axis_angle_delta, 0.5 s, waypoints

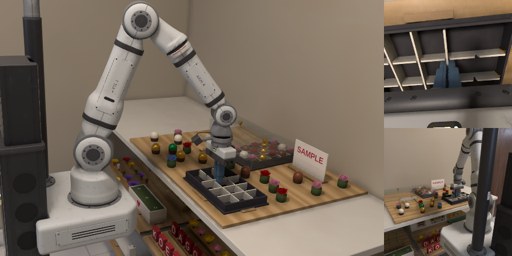R 428 -129 824, 1 -1 -100, 0 100 -1, 2. Base. Camera -265 -1177 1404, 46 83 -31, 88 -47 6

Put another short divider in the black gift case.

position: 0.0 0.0 -0.6; rotation: -0.94 -0.11 0.32 0.1; gripper: 1.6
base: 0.0 0.0 0.0
